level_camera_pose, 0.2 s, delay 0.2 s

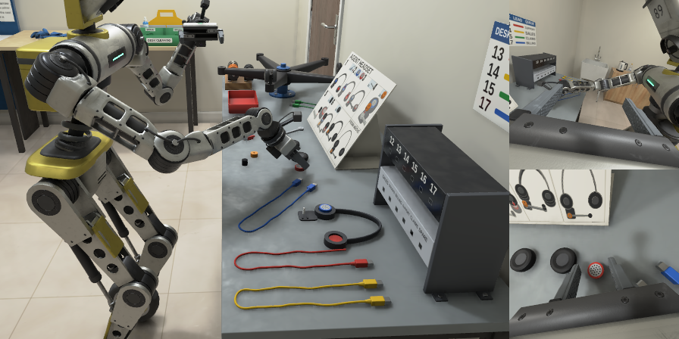R 144 587 1205, 62 74 27, 40 0 -91, 50. L -159 274 1411, 15 7 -99, -99 -1 -15, 110. Base. Camera 616, 1 46 89, 100 -1 0
R536647551562574527540500409050 L460569603515507401401499485110 B500500500

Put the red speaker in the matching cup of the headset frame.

R536649551562574527541500409050
